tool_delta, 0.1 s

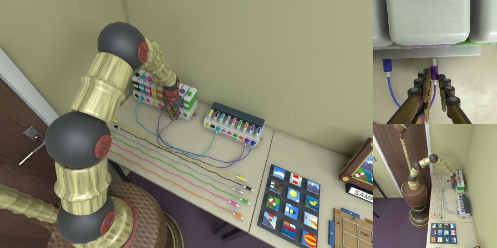R -48 833 676, 5 100 8, 90 -1 -44, 13. Base. Camera 1708, 2 80 60, 100 -2 0

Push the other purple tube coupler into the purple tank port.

R507500500500500500487 B500500500
